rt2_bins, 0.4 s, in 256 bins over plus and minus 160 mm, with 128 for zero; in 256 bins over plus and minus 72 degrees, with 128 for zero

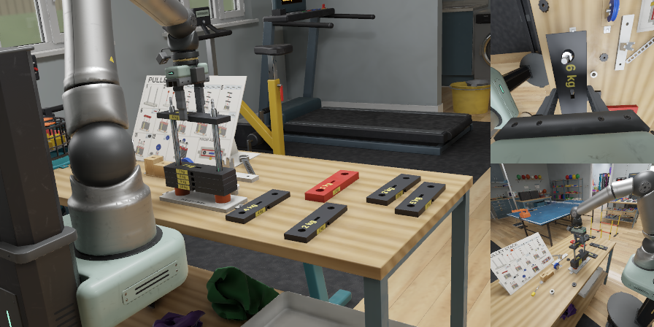R 476 198 1014, -6 -7 -100, 100 2 -6, 55. Base. Camera -554 -801 1294, 74 61 -28, 61 -79 -9

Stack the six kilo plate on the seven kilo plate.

0 128 128 82 128 128 128 152 128 128 128
